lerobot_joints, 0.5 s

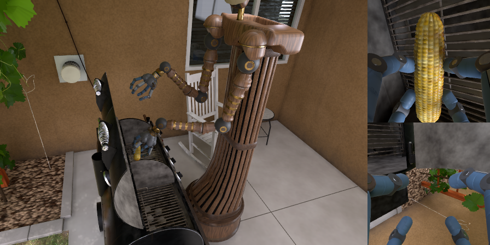R joints 10 1 -12 136 -1 -87 46, 660 -236 1376, 76 0 -65, 46 -71 54, 89, tips 0 -54 179, 55 0 179, 0 54 179, -54 0 179. L joints -24 6 2 87 -8 -57 58, 711 14 1041, 58 -12 -80, -70 -58 -42, 63, tips 0 41 177, 39 0 178, 1 -41 178, -42 1 178. Torso joints 755. Camera 910 1401 2169, -31 -79 -53, -94 33 5
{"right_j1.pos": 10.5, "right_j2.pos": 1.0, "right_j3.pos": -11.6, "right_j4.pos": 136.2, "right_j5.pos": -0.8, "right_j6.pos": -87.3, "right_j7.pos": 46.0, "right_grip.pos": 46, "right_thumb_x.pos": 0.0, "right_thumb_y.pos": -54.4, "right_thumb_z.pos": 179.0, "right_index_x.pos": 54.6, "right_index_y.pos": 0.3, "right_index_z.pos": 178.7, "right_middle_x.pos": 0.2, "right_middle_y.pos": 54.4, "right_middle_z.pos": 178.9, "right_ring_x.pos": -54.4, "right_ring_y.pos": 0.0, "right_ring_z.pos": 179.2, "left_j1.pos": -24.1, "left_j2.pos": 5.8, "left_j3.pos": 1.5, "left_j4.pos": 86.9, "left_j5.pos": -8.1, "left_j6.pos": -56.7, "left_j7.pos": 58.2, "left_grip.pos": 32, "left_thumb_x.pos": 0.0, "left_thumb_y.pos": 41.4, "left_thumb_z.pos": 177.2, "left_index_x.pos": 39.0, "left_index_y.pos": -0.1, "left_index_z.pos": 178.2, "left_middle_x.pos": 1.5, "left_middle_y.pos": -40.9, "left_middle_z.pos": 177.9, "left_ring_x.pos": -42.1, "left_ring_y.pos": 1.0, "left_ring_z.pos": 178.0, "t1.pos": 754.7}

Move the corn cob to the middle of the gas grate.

{"right_j1.pos": 10.5, "right_j2.pos": 0.8, "right_j3.pos": -11.6, "right_j4.pos": 136.4, "right_j5.pos": -0.8, "right_j6.pos": -87.3, "right_j7.pos": 45.9, "right_grip.pos": 46, "right_thumb_x.pos": 0.0, "right_thumb_y.pos": -54.4, "right_thumb_z.pos": 178.9, "right_index_x.pos": 54.3, "right_index_y.pos": 0.4, "right_index_z.pos": 178.6, "right_middle_x.pos": -0.5, "right_middle_y.pos": 54.4, "right_middle_z.pos": 179.0, "right_ring_x.pos": -54.3, "right_ring_y.pos": 0.1, "right_ring_z.pos": 179.3, "left_j1.pos": -25.4, "left_j2.pos": 14.1, "left_j3.pos": 4.8, "left_j4.pos": 67.3, "left_j5.pos": -6.7, "left_j6.pos": -49.8, "left_j7.pos": 55.5, "left_grip.pos": 24, "left_thumb_x.pos": 0.0, "left_thumb_y.pos": 31.6, "left_thumb_z.pos": 173.4, "left_index_x.pos": 26.0, "left_index_y.pos": 8.9, "left_index_z.pos": 173.2, "left_middle_x.pos": -7.5, "left_middle_y.pos": -28.7, "left_middle_z.pos": 173.7, "left_ring_x.pos": -26.0, "left_ring_y.pos": -8.7, "left_ring_z.pos": 171.9, "t1.pos": 755.0}
